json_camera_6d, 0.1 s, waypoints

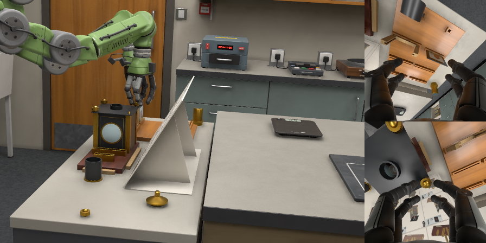R -143 -71 1722, -6 97 25, 52 -18 84, 32, tips 18 -23 146, 18 25 146, -18 19 145, -18 -19 145. L -176 -130 1956, 13 94 31, -30 -26 92, 93, tips 18 54 147, 18 -54 146, -18 -54 147, -18 54 147. Base. Camera 543, 6 -97 -25
{"right": {"position": [-0.143, -0.071, 1.722], "rotation": [-0.853, -0.177, 0.491, 0.519, -0.180, 0.836], "gripper": 0.032, "thumb": [0.018, -0.023, 0.146], "index": [0.018, 0.025, 0.146], "middle": [-0.018, 0.019, 0.145], "ring": [-0.018, -0.019, 0.145]}, "left": {"position": [-0.176, -0.130, 1.956], "rotation": [-0.946, 0.213, -0.245, -0.296, -0.256, 0.920], "gripper": 0.093, "thumb": [0.018, 0.054, 0.147], "index": [0.018, -0.054, 0.146], "middle": [-0.018, -0.054, 0.147], "ring": [-0.018, 0.054, 0.147]}, "base": [0.000, 0.000, 0.000]}

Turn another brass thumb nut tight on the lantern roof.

{"right": {"position": [-0.142, -0.076, 1.737], "rotation": [-0.938, 0.032, -0.345, -0.342, -0.252, 0.905], "gripper": 0.032, "thumb": [0.018, -0.023, 0.146], "index": [0.018, 0.025, 0.146], "middle": [-0.018, 0.022, 0.146], "ring": [-0.018, -0.022, 0.146]}, "left": {"position": [-0.176, -0.130, 1.956], "rotation": [-0.946, 0.212, -0.247, -0.297, -0.256, 0.920], "gripper": 0.093, "thumb": [0.018, 0.054, 0.147], "index": [0.018, -0.055, 0.146], "middle": [-0.018, -0.055, 0.147], "ring": [-0.018, 0.055, 0.147]}, "base": [0.000, 0.000, 0.000]}
